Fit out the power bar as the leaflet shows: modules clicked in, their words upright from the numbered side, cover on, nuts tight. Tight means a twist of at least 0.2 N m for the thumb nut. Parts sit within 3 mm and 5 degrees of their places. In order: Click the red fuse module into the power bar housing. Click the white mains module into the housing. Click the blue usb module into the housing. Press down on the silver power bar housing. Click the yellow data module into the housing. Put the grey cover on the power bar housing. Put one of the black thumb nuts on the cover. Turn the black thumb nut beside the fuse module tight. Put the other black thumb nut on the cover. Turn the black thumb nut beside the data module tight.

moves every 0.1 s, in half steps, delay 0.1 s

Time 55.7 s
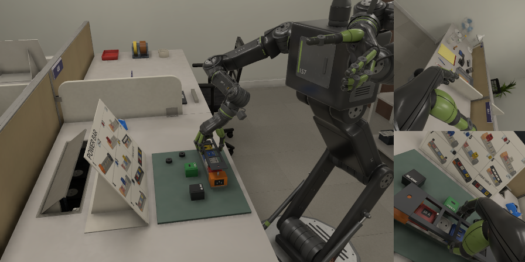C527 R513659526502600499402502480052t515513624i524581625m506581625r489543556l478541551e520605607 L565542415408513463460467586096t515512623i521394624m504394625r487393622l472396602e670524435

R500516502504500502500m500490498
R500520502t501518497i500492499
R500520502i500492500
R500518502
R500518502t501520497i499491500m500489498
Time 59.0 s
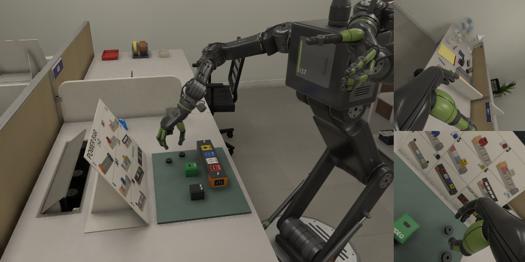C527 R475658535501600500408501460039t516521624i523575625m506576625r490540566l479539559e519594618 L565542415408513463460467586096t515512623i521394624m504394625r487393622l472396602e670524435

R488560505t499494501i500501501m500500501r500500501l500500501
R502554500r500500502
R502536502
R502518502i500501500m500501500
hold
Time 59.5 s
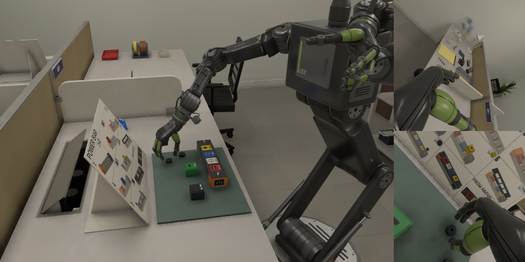C527 R472671536501600500409500459040t515519625i523574626m506574625r490540566l479539560e520599616 L565542415408513463460467586096t515512623i521394624m504394625r487393622l472396602e670525435

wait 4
R502498500
hold
hold
hold
R502506502498498498500
R502516502t500507500i500494500m500494500
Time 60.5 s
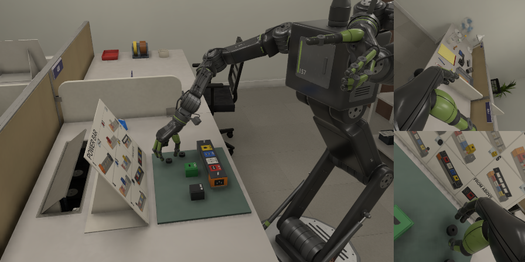C527 R472671536501600499409500459041t515519625i523575626m506575625r490540566l479539560e520599616 L565542415408513463460467586096t515512623i521394624m504394625r487393622l472396602e670525435

R502520502t500511500m500489500
R502518500t500506500i500494500m500495500
R502510502t500505500i500493500m500494500
Rt500502499i500497499m500498499
Rt501507499i500496499m500496499r500500498l500500498
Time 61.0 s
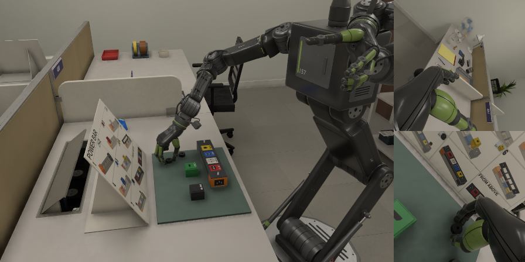C527 R472676536501600499409501458024t515527625i523566626m506566626r490540566l479539560e521601615 L565542415408513463460467586096t515512623i521394624m504394625r487393622l472396602e670525435

Rt500502499i500498499m500499499r500499500l500500499
Rt500505499i500495499m500497499r500500499l500500499
Rt500507498i500494499m500496499r500500497l501500497
Ri500495499
Rr500500497
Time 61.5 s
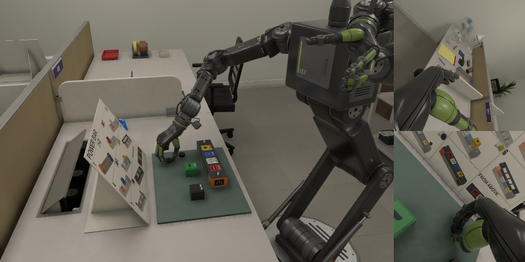C527 R472676536501600499409501458019t515529624i524564625m506564625r490540564l479539557e521601615 L565542415408513463460467586096t515512623i521394624m504394625r487393622l472396602e670525435

Rt501507498r500500497l501501498
Rl500501498
Rr500500497l500500498
Ri499496499r500501497l500500498
R500496500
R500486500
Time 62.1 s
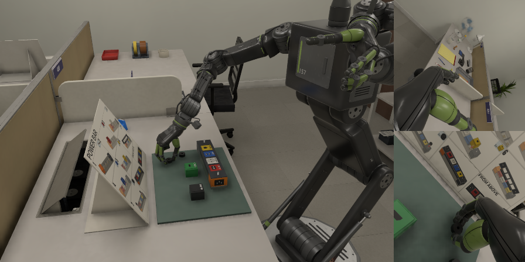C527 R472676536501600499409501458019t515530624i524564625m506564625r490540559l479540553e521601616 L565542415408513463460467586096t515512623i521394624m504394625r487393622l472396602e670525435

R502472502t502507499r500501498l500501498
R502450502
R500432500e493468512
R502424500500498500500r499501499l500501499e491462512
R506426498500492500500e493464512
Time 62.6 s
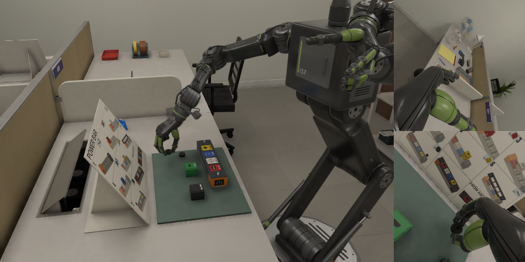C527 R472664536501600498409500458019t516529624i524564625m506564625r490542556l478541551e520597618 L565542415408513463460467586096t515512623i521394624m504394625r487393622l472396602e670524435

R515440487500474500500
R527458479500454500500
R539480470500436500500
R544494466500424500500
R546498464498422500500
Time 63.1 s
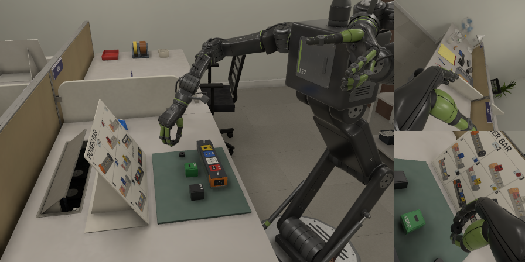C527 R479652530501600499433500426019t516529624i524564625m506564625r490542556l478542551e519590621 L565542415408513463460467586096t515512623i521394624m504394625r487393622l472396602e670524435

R546498464498422500500
R546498464498420500500
R546498464498420500500
R546498464500422500500
R548500464500422500500
